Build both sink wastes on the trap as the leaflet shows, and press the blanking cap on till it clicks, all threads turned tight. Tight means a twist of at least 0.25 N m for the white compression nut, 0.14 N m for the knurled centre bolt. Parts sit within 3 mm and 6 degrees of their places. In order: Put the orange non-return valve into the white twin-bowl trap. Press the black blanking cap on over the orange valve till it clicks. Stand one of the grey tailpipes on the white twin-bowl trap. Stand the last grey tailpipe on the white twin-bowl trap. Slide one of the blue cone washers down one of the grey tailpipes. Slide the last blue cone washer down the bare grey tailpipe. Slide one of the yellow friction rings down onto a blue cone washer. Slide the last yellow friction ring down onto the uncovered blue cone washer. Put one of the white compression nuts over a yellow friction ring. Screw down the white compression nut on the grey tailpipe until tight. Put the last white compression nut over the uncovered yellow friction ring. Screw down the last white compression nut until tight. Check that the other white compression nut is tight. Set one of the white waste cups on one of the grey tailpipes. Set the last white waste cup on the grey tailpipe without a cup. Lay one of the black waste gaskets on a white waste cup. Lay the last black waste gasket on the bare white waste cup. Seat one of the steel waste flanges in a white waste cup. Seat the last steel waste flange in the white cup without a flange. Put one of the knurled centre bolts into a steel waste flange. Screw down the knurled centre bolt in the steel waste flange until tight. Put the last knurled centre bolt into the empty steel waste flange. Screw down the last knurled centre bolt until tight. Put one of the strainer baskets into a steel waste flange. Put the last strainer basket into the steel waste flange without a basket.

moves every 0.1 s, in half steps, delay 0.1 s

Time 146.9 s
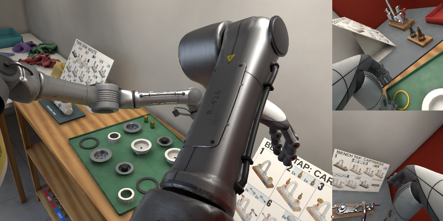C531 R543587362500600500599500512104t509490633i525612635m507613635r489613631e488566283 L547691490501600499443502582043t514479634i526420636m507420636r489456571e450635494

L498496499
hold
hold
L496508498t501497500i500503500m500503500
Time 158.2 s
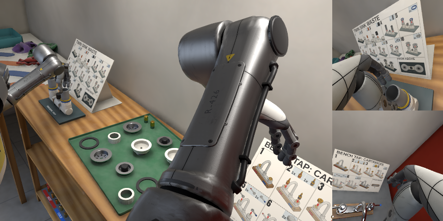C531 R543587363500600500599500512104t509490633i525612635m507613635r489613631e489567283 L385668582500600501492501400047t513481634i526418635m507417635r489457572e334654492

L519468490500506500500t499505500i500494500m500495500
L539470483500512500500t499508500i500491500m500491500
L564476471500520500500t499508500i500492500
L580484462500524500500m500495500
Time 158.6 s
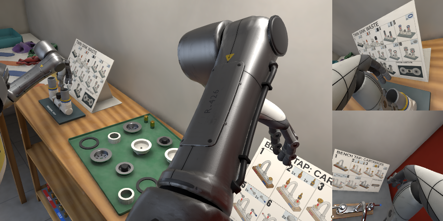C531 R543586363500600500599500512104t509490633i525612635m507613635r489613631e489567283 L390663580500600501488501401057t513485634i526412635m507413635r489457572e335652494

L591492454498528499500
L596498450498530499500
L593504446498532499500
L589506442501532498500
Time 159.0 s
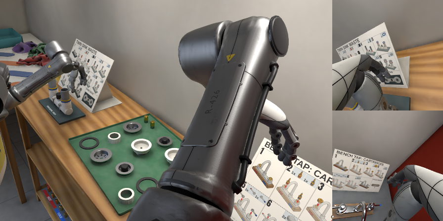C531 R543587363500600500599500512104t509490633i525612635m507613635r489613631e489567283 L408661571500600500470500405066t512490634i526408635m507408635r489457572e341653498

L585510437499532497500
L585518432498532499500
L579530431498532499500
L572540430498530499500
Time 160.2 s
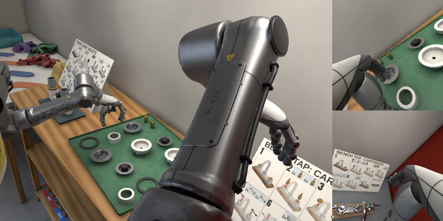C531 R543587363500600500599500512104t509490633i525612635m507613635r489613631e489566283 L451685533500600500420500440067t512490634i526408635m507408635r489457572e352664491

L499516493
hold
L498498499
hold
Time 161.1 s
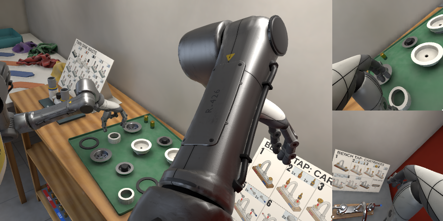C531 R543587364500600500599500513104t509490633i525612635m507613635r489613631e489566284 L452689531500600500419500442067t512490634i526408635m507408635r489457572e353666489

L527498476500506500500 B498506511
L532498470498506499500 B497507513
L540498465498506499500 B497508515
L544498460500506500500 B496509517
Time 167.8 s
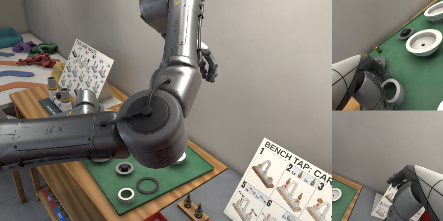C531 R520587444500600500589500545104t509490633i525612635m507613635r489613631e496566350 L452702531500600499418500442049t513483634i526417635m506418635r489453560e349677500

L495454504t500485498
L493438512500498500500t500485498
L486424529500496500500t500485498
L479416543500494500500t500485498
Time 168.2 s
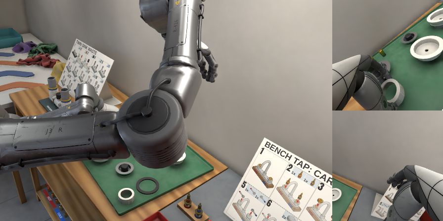C531 R520587444500600500589500545104t509490633i525612635m507613635r489613631e496566350 L452693532500600500419500442049t513483634i526418635m506418635r488453560e351676502

L471414557500492500500t500485498
L466418566499490502500t500485498m501506499
L462418570499490502500t500485498
L459420571500488500500t500485498
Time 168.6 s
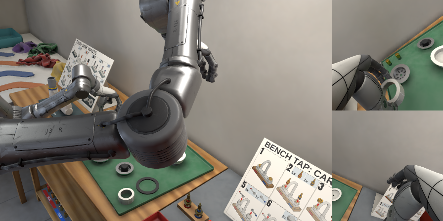C531 R520587444500600500589500545104t509490633i525612635m507613635r489613631e496566350 L446676544500600500422500437049t513483634i526418635m506418635r488453560e353671511

L454426571502486501500t500485498i498508499
L450430571502484501500t500485498
L444436572500480500500t500485498
L438444576500478500500t500485498
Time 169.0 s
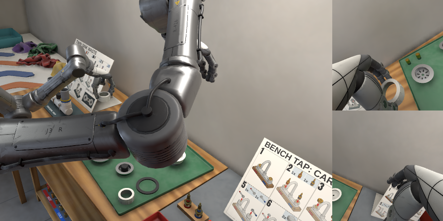C531 R520587444500600500589500545104t509490633i525612635m507613635r489613631e496566350 L437661559500600500428500430049t513483634i526417635m507417635r488453560e353665521

L433458577502476501500t500485498
L426472576502474501500t500485498i499508499e470476529
L420488575502470501500t500485498
L417498573502468501500t500485498
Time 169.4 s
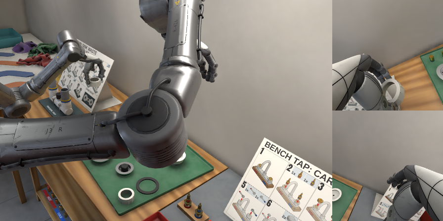C531 R520587444500600500589500545104t509490633i525612635m507613635r489613631e496566350 L423652575501600500441500419049t513483634i526417635m507417635r488453560e349659528

L414504569500468500500t500485498
L412508566502466501500t500485498
L410508560502464501500t500485498
L411508554502464501500t500485498
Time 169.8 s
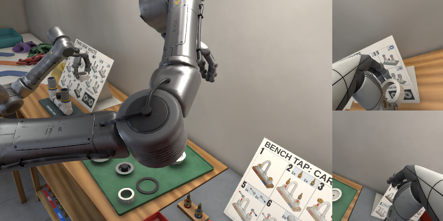C531 R520586444500600500589500545104t509490633i525612635m507613635r489613631e496566350 L405653591501600500462500408049t513483634i526417635m507417635r488453560e340658529

L410508549501464503500t500485498
L410508544501462503500t500485498
L412506541502462501500t500485498
L414506537502464501500t500485498
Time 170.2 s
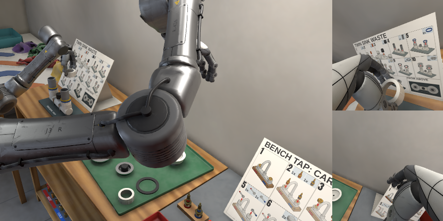C531 R520587444500600500589500545104t509490633i525612635m507613635r489613631e496566350 L387654602500600499488499401049t513483634i526417635m507417635r488453560e334658528

L417508530502464501500t500485498
L419510527501464503500t500485498e478496499
L432510520501470503500t500485498
L446508516502476501500t500485498
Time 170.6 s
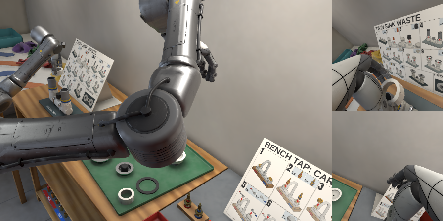C531 R520587444500600500589500545104t509490633i525612635m507613635r489613631e496567350 L369657610501600500514499401049t513483634i526417635m507417635r488453560e329657528

L464514508502484501500t500485498
L481518501t500485498
L494514499501496503500t500485498
Lt500485498
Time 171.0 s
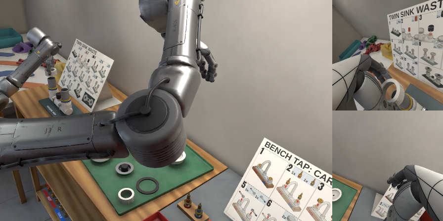C531 R520587444500600500589500545104t509490633i525612635m507613635r489613631e496567350 L361660612501600500526500403049t513483634i526417635m507417635r488453560e326658527

Lt500485498
Lt500485498
Lt500485498
Lt500485498
L498496495t500485498
Lt500485498
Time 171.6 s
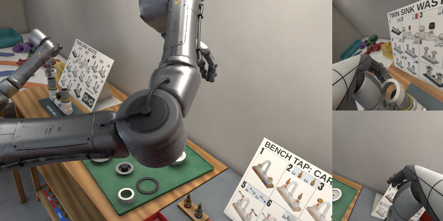C531 R520587444500600500589500545104t509490633i525612635m507613635r489613631e496566350 L361661612499600500527500404049t513483634i526417635m507417635r488453560e327658526

L500496496t500485498
Lt500485498
Lt500485498
Lt500485498
L497498496t500485498
L497500496t500485498
L497504496t500485498
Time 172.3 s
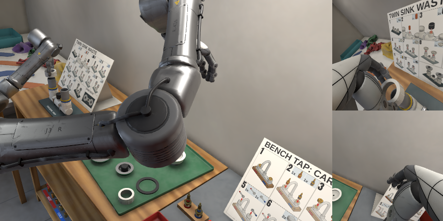C531 R520587444500600500589500545104t509490633i525612635m507613635r489613631e496566350 L361661612499600500527500404049t513483634i526417635m507417635r488453560e326658526

L497508496t500485498
L499510497t500485498
L499510497t500485498
L499508497t500485498m499507498
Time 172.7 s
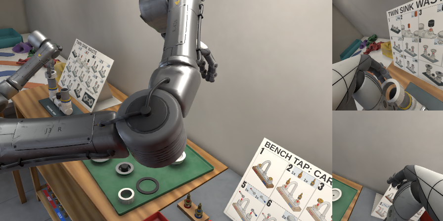C531 R520587444500600500589500545104t509490633i525612635m507613635r489613631e496567350 L361663612499600500527500404049t513483634i526417635m507417635r488453560e326659525

L499508497t500485498
L499508497t500485498
L497510496t500485498
L499510497t500485498
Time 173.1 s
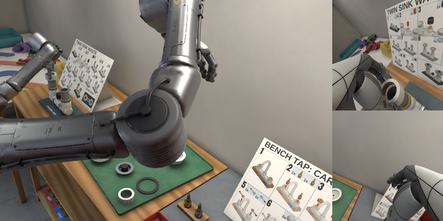C531 R520587444500600500589500545104t509490633i525612635m507613635r489613631e496567350 L361665612499600500527500404049t513483634i526417635m506418635r488453560e326660524

L499510497t500485498
L499508497t500485498
L499508497t499485498
L499508497t499485498
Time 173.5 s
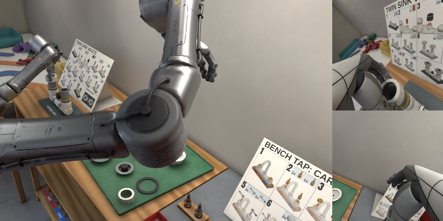C531 R520587444500600500589500545104t509490633i525612635m507613635r489613631e496567350 L361668612499600500527500404049t513483634i526417635m506418635r488453560e326661523

L499510497t499485498
L499508497t499485498
L499508497t499485498
L499508497t499485498
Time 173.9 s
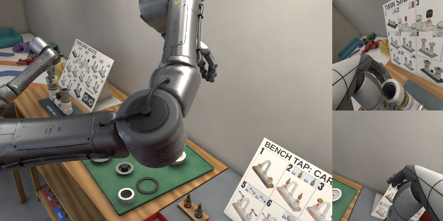C531 R520587444500600500589500545104t509490633i525612635m507613635r489613631e496567350 L361670612499600500527500404049t513483634i526417635m506418635r488453560e326662522

L500510496t499485498m501506499
L498510495t499485498
L497510496t499485498
L498508499t499485498
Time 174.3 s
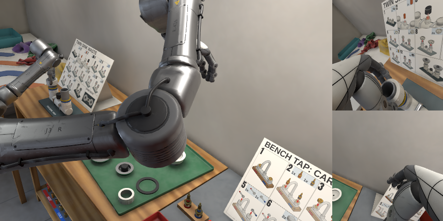C531 R520587444500600500589500545104t509490633i525612635m507613635r489613631e496567350 L361673612499600500527500404049t513483634i526417635m507417635r488453560e326663521

L499508497t499485498
L499508497t499485498
L499510497t499485498
L499508497t499485498
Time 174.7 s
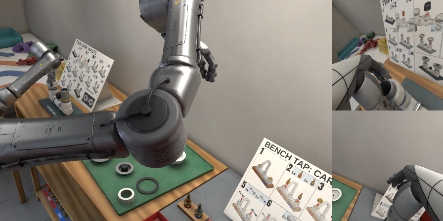C531 R520587444500600500589500545104t509490633i525612635m507613635r489613631e496567350 L361675612499600500527500404049t513483634i526417635m507417635r488453560e326663520

L497508496t499485498
L497508496t499485498
L499510497t499485498
L499510497t499485498
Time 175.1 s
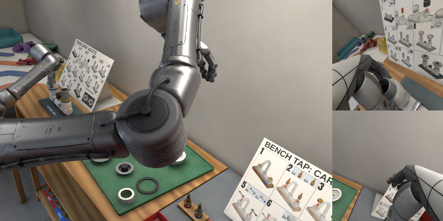C531 R520587444500600500589500545104t509490633i525612635m507613635r489613631e496567350 L361678612499600500527500404049t513483634i526417635m507417635r488453560e325664519

L499510497t499485498
L499508497t499485498
L499508497t499485498
L499506497t499485498
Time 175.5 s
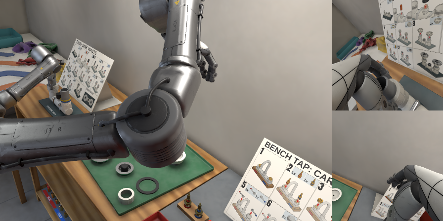C531 R520587444500600500589500545104t509490633i525612635m507613635r489613631e496567350 L361680612499600500527500404049t513483634i526418635m507417635r488453560e325665518

L499502497t499485498
L499498497t499485498
Lt499485498
Lt499485498
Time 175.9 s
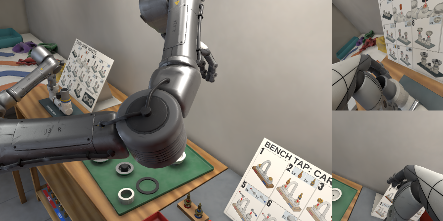C531 R520587444500600500589500545104t509490633i525612635m507613635r489613631e496566350 L361681612499600500527500404049t513483634i526418635m507418635r488453560e325665518

Lt499485498
Lt499485498
Lt499485498
L499498497500510500500t499485498
L499498497500528500500t499485498
L499498497500550500500t499485498
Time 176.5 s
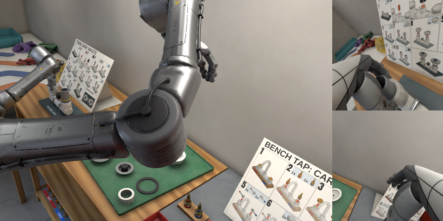C531 R520587444500600500589500545104t509490633i525612635m507613635r489613631e496566350 L361681612499600500522500402049t513483634i526418635m507418635r488453560e325665518

L497498496501576498500t499485498
L496498498501592498500t499485498
L497498496498598499500t499485498
L497498496498600499500t499485498
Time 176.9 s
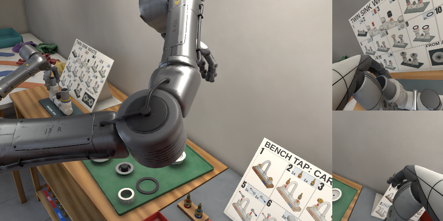C531 R520586444500600500589500545104t509490633i525612635m507613635r489613631e496567350 L361681612499600500467500406049t513483634i526417635m507418635r488453560e311660517

L499498497499598497500t499485498
L497498496499598497500t498485498e469432544
L497498496499598497500t498485498
L497498496499600497500t498486498
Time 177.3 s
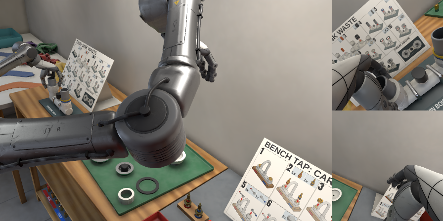C531 R520586444500600500589500545104t509490633i525612635m507613635r489613631e496567350 L361681612499600500413499451049t513482634i526417635m507417635r488453560e299647524

L496498498500600500500t498486498e542440569
L498498499500598500500t498486498
L499498497498598499500t498486498
L496498498497596501500t498485498
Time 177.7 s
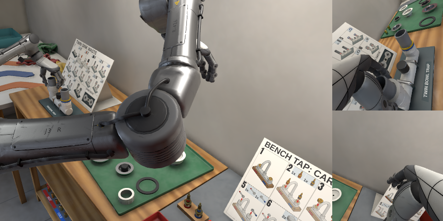C531 R520587444500600500589500545104t509490633i525612635m507613635r489613631e496567350 L361681612500600501402500520049t513483634i526417635m507417635r488453560e305634537

L496498498499590502500t498485498
L496496498499570502500t498486498
L497496496499536502500t498486498
Lt498486498
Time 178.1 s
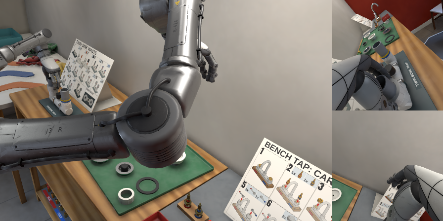C531 R520587444500600500589500545104t509490633i525612635m507613635r489613631e496567350 L361681612501600500428501569049t513482634i526417635m507417636r488453560e323624549

Lt498486498
Lt498486498
Lt499492499i500505499m500504499
L496498498t500499500i500501500m500501500
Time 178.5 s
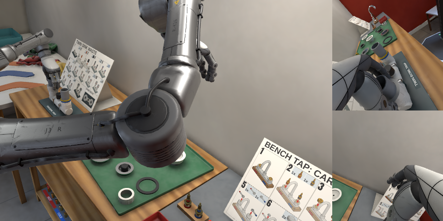C531 R520586444500600500589500545104t509490633i525612635m507613635r489613631e496566350 L361681612500600500428501570049t513482634i526417635m507417636r488453560e325623549

L498498499500498500500t500501500i500499500m500499500
L499498497500492500500
L499498497502478501500t500501500i499500500m500499500
L499498497502454501500t500501500i500499500
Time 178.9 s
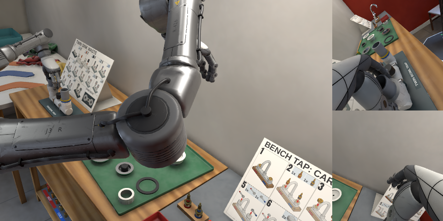C531 R520587444500600500589500545104t509490633i525612635m507613635r489613631e496567350 L361681612500600499426501567052t513484634i526415636m507415636r488453560e324623549

L499498497500428500500t499505500i500496500m500496500
L498496495501408498500i500495500m500495500r500502505
L498496495501396498500m500497500r501503507
L498496495502392496500t500501500i500499500r501503507e427562426
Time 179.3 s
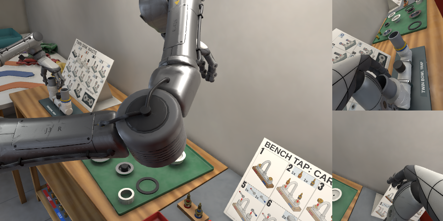C531 R520586444500600500589500545104t509490633i525612635m507613635r489613631e496567350 L361681612499600500402499518061t512488634i526410636m507411636r489454563e310630541

L500498496502392496500r500501506
L500498496502392496500r500500504e470566434
L502498496503392499500r500500503
L502498496503392499500e529574452
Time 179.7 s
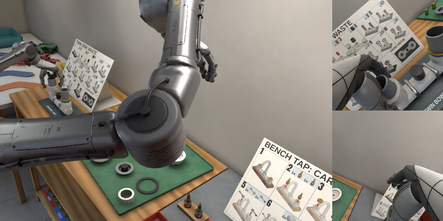C531 R520587444500600500589500545104t509490633i525612635m507613635r489613631e496567350 L361681612500600499418499443062t512488634i526410636m507411636r489456570e297642527

L501498498503392499500
L501498498503390499500
L502498496502392501500
L504498497501392503500
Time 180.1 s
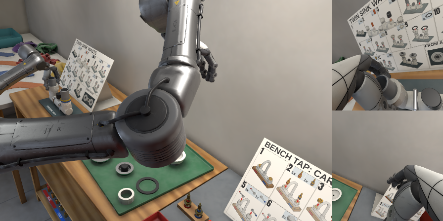C531 R520587444500600500589500545104t509490633i525612635m507613635r489613631e496567350 L360681612501600499482500402062t512488634i526410636m507411636r489457571e306657518

L502498496501398503500
L502496496501412503500
L502496496500434504500t500497500i500503500m500504500
L501496498500460504500t501495500i500505500m500505500
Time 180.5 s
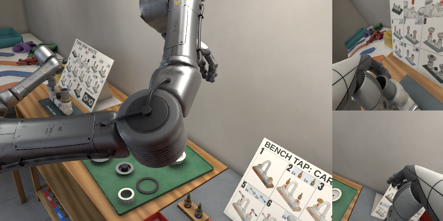C531 R520587444500600500589500545104t509490633i525612635m507613635r489613631e496566350 L361681612501600500547500412062t512488634i526410636m507411636r489457571e327664520

L499498497501482503500m500506500
Lt500501500i500505500m500506500
L499498497499504502500i500505500m500506500
L499498497499510502500i500506500m500501500
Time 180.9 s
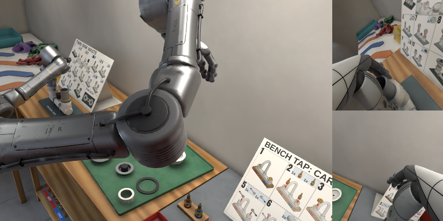C531 R520586444500600500589500545104t509490633i525612635m507613635r489613631e496566350 L361681612500600500558500418054t513486634i526416636m507417636r489457571e333664521

L500498496500524500500i500506500
L500498496501544498500t500497500i499502500m500503499
L500496496500566500500t501491499i499504499m499506498r500500499
L499496497500590500500t501485499i499506499m499509498r500500497e406480489
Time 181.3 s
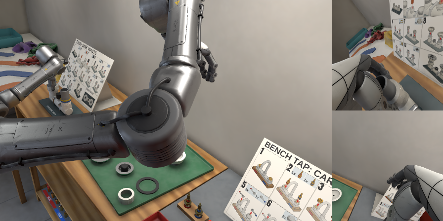C531 R520587444500600500589500545104t509490633i525612635m507613635r489613631e496566350 L361681612499600500537500407052t512486634i526419636m507418636r489457571e328664520

L499496497501604498500t501485498i499508498m500509498
L498496495499610497500t501485498i499509498m500509498r500500497
L497496496499610497500t500485498r500500497
L497496496499610497500t500486498r500500497
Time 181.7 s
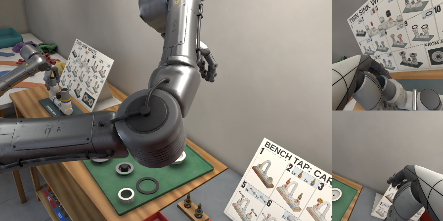C531 R520586444500600500589500545104t509490633i525612635m507613635r489613631e496566350 L361681612498600500465499407049t513484634i525419635m507419635r489456568e307657519

L497496496499608497500t500486498m500509498r500500497e451424539
L497496496499608497500t500485498r500499497
L496496498499608497500t500485498r500499497e512432561
L496496498499610497500t500485498r500499497
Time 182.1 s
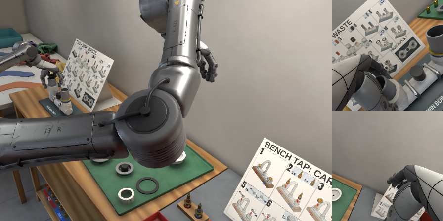C531 R520587444500600500589500545104t509490633i525612635m507613635r489613631e496567350 L361681612499600500409499459049t513484634i525419635m506419635r489456564e296642526

L496496498499610497500t500486498r500499498
L497496501498608499500t499486498
L497496501498604499500t499486498r500498499
L497494501500594500500t499486498
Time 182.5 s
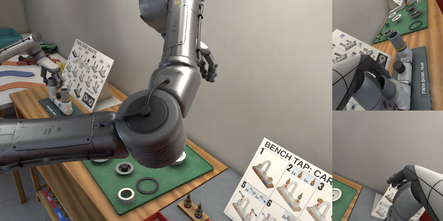C531 R520586444500600500589500545104t509490633i525612635m507613635r489613631e496567350 L361681612500600500406500535049t513484634i526419635m507419635r489455561e308629541

L496494500499572502500t499486498i499510499
L496494500499536502500t499487498
Lt498488498m500510497
Lt498488498
